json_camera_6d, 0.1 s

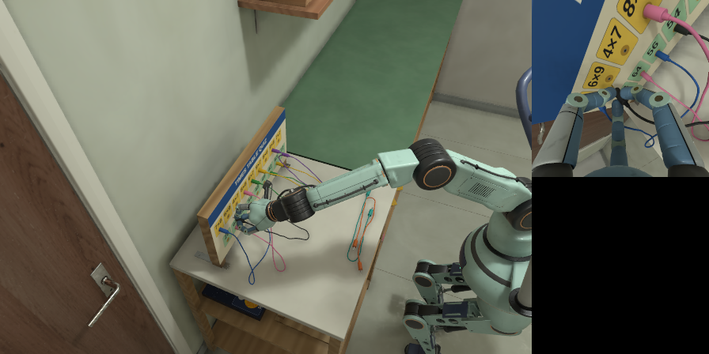R -75 132 1258, -64 23 74, 64 69 34, 10, tips 0 -15 147, 12 2 144, -11 1 145. Base. Camera 1198, -6 -68 -73
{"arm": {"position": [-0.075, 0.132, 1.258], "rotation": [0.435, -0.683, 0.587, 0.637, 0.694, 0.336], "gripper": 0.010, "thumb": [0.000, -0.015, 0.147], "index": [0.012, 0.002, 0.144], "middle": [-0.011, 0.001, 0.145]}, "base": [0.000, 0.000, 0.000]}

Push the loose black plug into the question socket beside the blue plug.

{"arm": {"position": [-0.075, 0.132, 1.258], "rotation": [0.433, -0.684, 0.587, 0.635, 0.694, 0.339], "gripper": 0.000, "thumb": [0.000, -0.015, 0.147], "index": [-0.003, -0.001, 0.136], "middle": [0.004, 0.000, 0.138]}, "base": [0.000, 0.000, 0.000]}
